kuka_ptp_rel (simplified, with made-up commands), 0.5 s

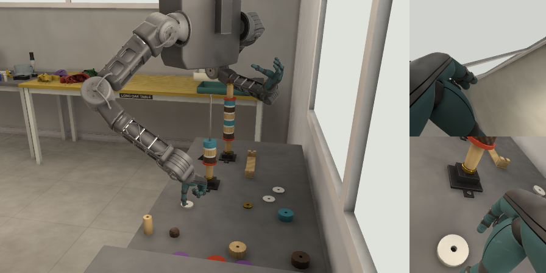R joints -13 54 -30 98 86 -59 -87, 239 -282 41, -15 0 -99, -6 100 0, 38, tips 15 11 125, 15 83 126, 7 44 74, -10 40 66. L joints -53 5 6 134 148 -71 -20, 205 151 492, -18 -76 63, -96 -2 -29, 96, tips 15 12 123, 21 -106 124, 4 -106 125, -13 -107 122. Torso joints 497. Base. Camera 1085 -1022 695, -68 65 -34, 69 73 1

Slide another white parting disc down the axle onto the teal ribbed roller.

R: PTP_REL {A1 -1.32, A2 -0.15, A3 -0.19, A4 -0.36, A5 -0.15, A6 1.23, A7 -1.02}
